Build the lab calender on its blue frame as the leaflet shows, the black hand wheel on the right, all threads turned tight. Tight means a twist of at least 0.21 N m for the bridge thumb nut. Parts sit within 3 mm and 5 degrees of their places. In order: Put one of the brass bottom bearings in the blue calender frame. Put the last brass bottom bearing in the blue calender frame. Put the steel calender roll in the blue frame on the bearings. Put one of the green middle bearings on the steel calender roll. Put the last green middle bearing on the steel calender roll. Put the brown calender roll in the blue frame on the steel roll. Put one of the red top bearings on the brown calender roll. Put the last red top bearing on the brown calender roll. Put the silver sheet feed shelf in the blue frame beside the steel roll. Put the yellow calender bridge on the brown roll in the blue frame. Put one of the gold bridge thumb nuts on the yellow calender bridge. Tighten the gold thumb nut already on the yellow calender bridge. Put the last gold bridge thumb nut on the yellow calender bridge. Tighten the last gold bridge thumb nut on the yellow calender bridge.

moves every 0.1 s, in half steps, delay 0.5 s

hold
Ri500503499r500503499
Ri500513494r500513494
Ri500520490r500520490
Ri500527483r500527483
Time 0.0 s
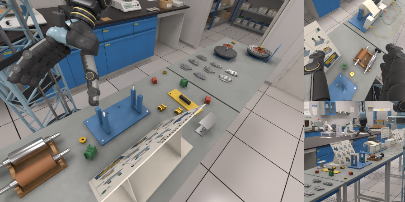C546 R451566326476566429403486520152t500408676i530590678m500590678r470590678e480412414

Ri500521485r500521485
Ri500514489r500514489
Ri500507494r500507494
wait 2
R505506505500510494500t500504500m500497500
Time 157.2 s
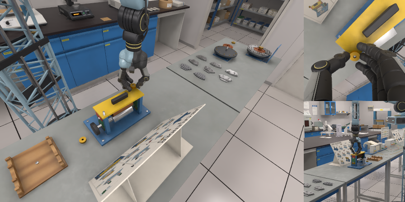C546 R493610388500600499400500504024t500476676i530514677m500524679r470515676e484425392

R499500502500612500500t500509497
R499500502500614500500
R499500502502612499500t500508497m500489496
R499500502500612500500r500501500
R499500502500612500500t500508498i500501501
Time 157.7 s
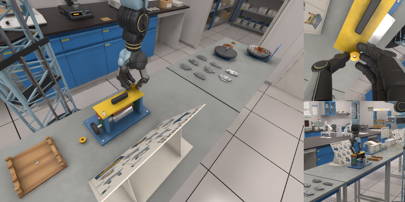C546 R493610388500600500409500541022t500477676i530513676m500523679r470514676e484425392

R499500502500612500500t500509497
R499500504502612499500
R499500504502612499500
R499500504502612499500
R499498504500612500500t500510497i500499499r500499500
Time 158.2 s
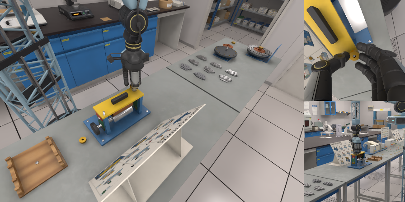C546 R493610388500600500486500599022t500476676i530513676m500521678r470514676e484425392

R502498506500612500500
R502500506500610500500
R501500504502610499500
R503498503502612499500
R503498503501612498500
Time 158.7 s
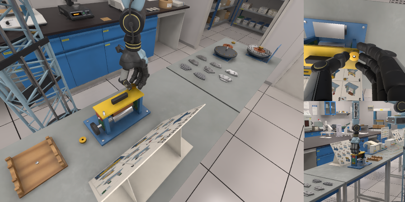C546 R493610388500600500576500565022t500476676i530514677m500521678r470514676e484425392

R503498503499612498500
R503498503500612500500
R505498503502612499500
R505498503502612499500
R502498501502612499500t500507498m500489497r500501501
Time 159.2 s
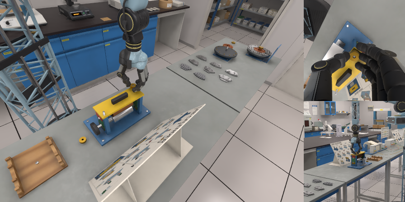C546 R493610388499600500596500471022t500476676i530513676m500521678r470513676e484425392

R502498501500612500500i500501501m500490497
R502498499500612500500t500506498r500501500
R502500499499612498500t500505498
R500500500499612498500t500504498i500501500m500490497r500501500
R500498500502608499500t500504499
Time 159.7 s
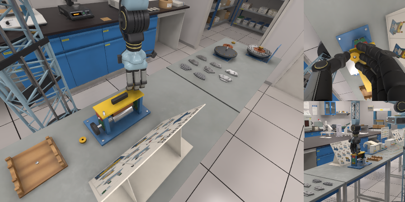C546 R493610388499600500527500404022t500477676i530513676m500523679r470513676e484425392

R501498502502596499500m500489497e508500531
R501498502500582500500t500507498i500499500e507500525
R501498502500584500500r500499500
R501500502502594499500t500506498
R499500502502602499500t500504499m500492498r500499500
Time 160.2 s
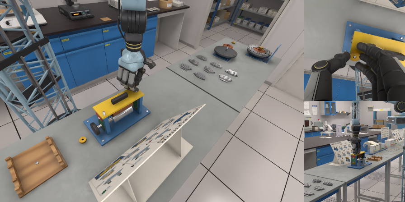C546 R493610388500600500433500425022t500477676i530514677m500523679r470515677e483425390

R499500502500610500500t500501499m500497499r500501500
R501500504500604500500t500499500i500501500m500501500
R502496501500564500500i500502500r500502500
R502494499500512500500m500501500r500502500
R501494498500454500500t500499500i500502500m500501500r500502500
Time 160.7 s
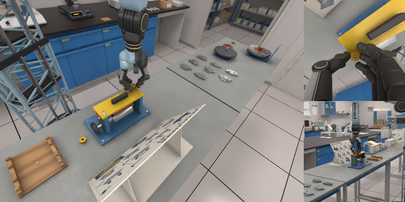C546 R493610388500600501400500496022t500478676i530514677m500523679r470514677e484425391

R501496502500412500500t500497500i500504500m500502500r500504500
R501498502500390500500t500494500i500510501m500505499r500509501
R498500501500390500500i500510501r500509501
R498500501500412500500t500497500m500501499e492502475
R501500502500436500500t500499499m500498499
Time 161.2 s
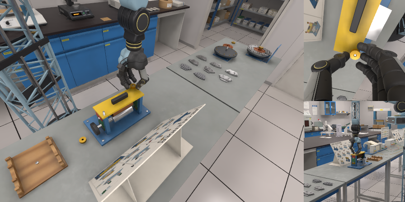C546 R494609388500600500412500547027t500476676i530515677m500526679r470516677e483425391

R500500500500448500500i500502500r500502500e492502477
R500500500500450500500m500498500
R501500502500452500500e510496532
R500500500500456500500e524498578
R501500504500458500500
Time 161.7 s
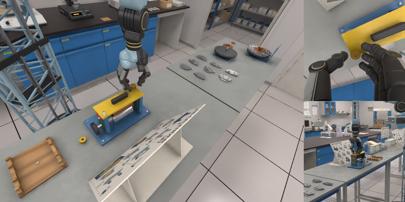C546 R494609389500600500407500464036t500471677i530526678m500530678r470525678e481424386

R499500502500456500500
R499500498500458500500
R499500496500452500500m500497499
R500500500498426501500
R499500504498402501500m500499500
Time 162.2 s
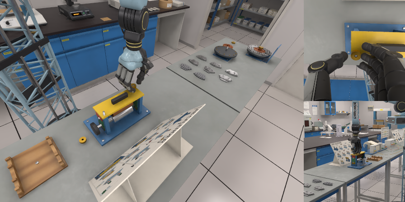C546 R494609389500600500429500430034t500471676i530527678m500528678r470527678e483424390

R498498499500390500500
R498500499500388500500
R498500501500390500500
R498500501500390500500
R498500499500390500500
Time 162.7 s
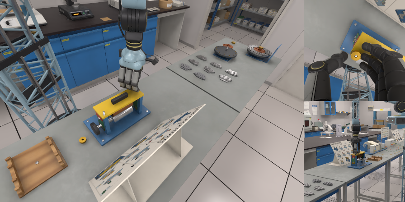C546 R494609389500600500474500403034t500471676i530527678m500528678r470527678e483424392

R499500496500390500500
R499500498500390500500
R500500500498390501500
R498500501498390501500
R499500498500388500500
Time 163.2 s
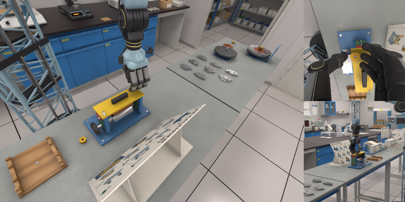C546 R493609389500600500567500426033t500471676i530527678m500527678r470527678e483424391

R501500498500388500500
R501500496500390500500
R500500500498390501500
R500498500498390501500
R500498500500390500500
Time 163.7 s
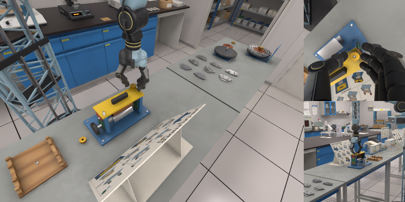C546 R493609389500600499599500516033t500471676i530527678m500527678r470527678e483424392

R501500498500390500500
R501500498500390500500
R502500501498390501500
R502500501498390501500
R501500502500388500500
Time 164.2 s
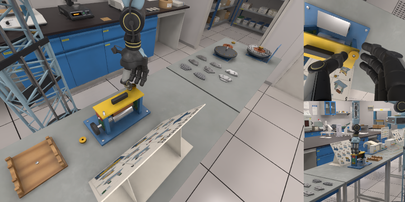C546 R493609388500600500540500592033t500471676i530527678m500527678r470527678e483424392

R500500500500388500500
R500500500500390500500
R501500502500390500500
R501502502500404500500
R500510500500442500500
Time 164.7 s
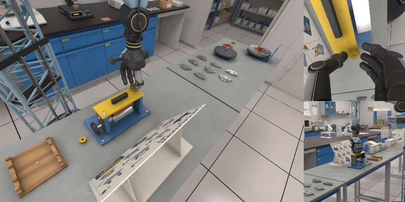C546 R494609388500600500445500584033t500471676i530527678m500527678r470527678e483424391

R500516500e518516530
R501512502e515512525
Re505504513
Re502502506
Ri500500501e501502504
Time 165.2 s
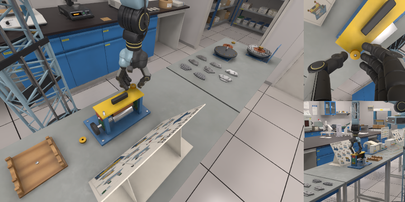C546 R494609388500600501400500506033t500471676i530527678m500527678r470527678e482425389

Ri500501501e501500502
hold
hold
R502494499499500498500t500502500i500499501m500499500r500499500
R501488498i500499500m500498500
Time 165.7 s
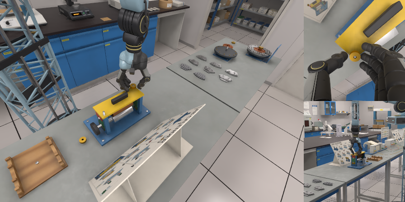C546 R493611388500600500400500503033t500471676i530526677m500527678r470527678e485427393

R502488499t500506498i500497499m500496499r500497499
Rt500510497i500495498m500494498r500495499
Rt500511497i500495499m500493498r500494499
Rt500509497i500495499m500493498r500495499
Ri500496499m500492498r500496499
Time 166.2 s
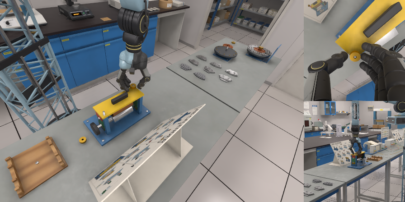C546 R494610388500600500400500503032t500471676i530526678m500526678r470527678e485426394

R500500500500508500500t500506498i500496499m500490498r500497499
R499500498500544500500
R499502498500586500500t500506499r500498500
R500502500502608499500i500499500
R500502500502612499500m500489497
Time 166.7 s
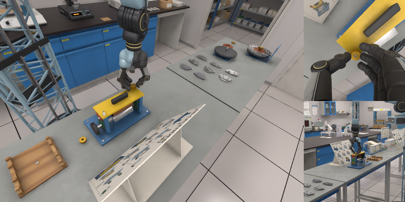C546 R494609388500600500400500503022t500480673i530520677m500525678r470520677e484425394

R498502501500612500500i500499500r500499500
R499502502500614500500t500506498r500498500
R499502502500614500500i500499500
R499502502502612499500t500507498m500489497
R499502502502612499500i500499500
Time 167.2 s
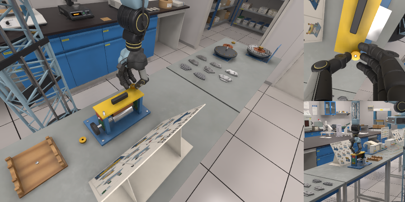C546 R494609388501600500419501559021t500481673i530517676m500525678r470517676e484425392

R499502502502612499500
R501502504500612500500
R501502504500612500500
R501504504502612499500
R501504504502612499500
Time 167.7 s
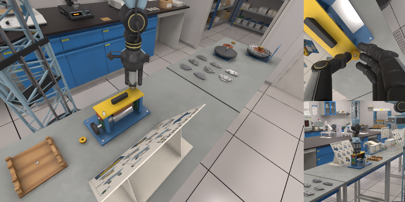C546 R493609387500600499506501600020t500480674i530516676m500524678r470516676e483425392

R501502504502614499500
R503502503500614500500
R503504503499612498500
R503504503499612498500
R503502503501612498500
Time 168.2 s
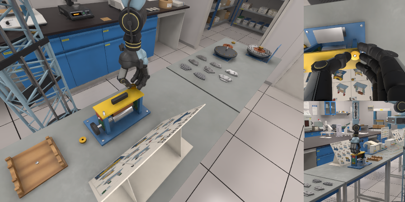C546 R493609388499600499587501549020t500480674i530515676m500523678r470515676e483425392

R505502503501612498500
R505502503500612500500
R505502503500612500500t500509497i500499500
R504504501499612498500
R504502501499612498500
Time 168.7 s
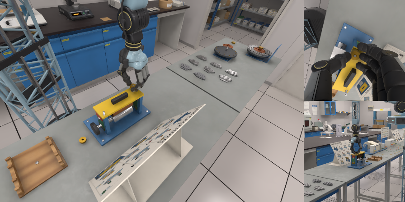C546 R493609388499600500588501452020t500480674i530515676m500523678r470515676e483425392

R506502498500614500500t500507498m500487497r500499500
R506504498500614500500
R504502499500612500500
R503502497499610498500
R501504498500606500500e483504442
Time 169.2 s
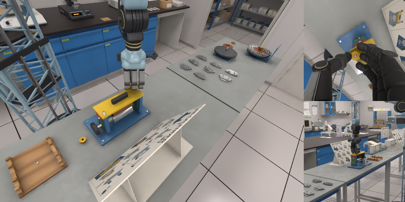C546 R493609389500600500508500400020t500481674i530515676m500524679r470515676e483425391

R501502498500600500500e477506425
R501504498502600499500e477512425
R501504498502596499500
R499502498500590500500t500505498i500499500m500490497r500499500e480510447
R500502500500590500500t500501499i500499500m500497499r500499500
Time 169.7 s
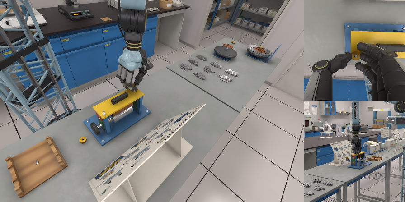C546 R494609388500600500421500439020t500482674i530515676m500525679r470515676e483425390

R500504500500590500500t500499500i500501500m500501500r500501500
R500502500502566499500
R501498502500528500500t500499500i500502500m500501500r500502500
R498496501500480500500t500499500i500502500m500501500r500502500
R500496500500442500500t500497500i500504500m500503500r500504500
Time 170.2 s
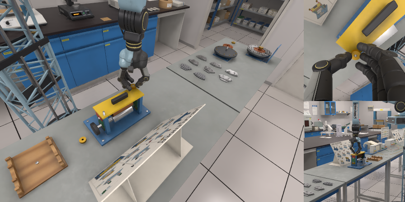C546 R494609388500600500401500517020t500481674i530514676m500525679r470514676e478426375

R500498500500420500500t500493501i500508501m500504499r500508501
R501498502500414500500t500493501i500508502m500501499r500509502
R501500502500414500500t500494501i500507502m500499499
R501500502500422500500m500498499r500504501
R500500500500436500500i500503501
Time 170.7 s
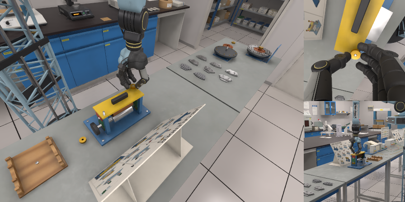C546 R494609388500600500409500542024t500479674i530516676m500527679r470516676e475427370

R500500500500448500500r500502500
R500500500500454500500m500499500e506498517
R498500501500456500500e513496536
R501500502498458501500e527496572
R501500504500464500500e530494591
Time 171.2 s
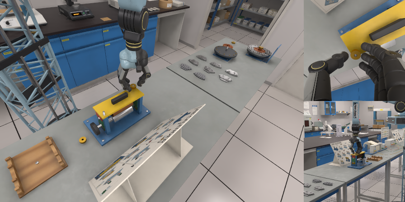C546 R494609388500600500404500471033t500472675i530525678m500528678r470525678e477425376

R501498502500468500500
R498498501500470500500
R499500498498472501500
R499502498500472500500
R501500502500470500500
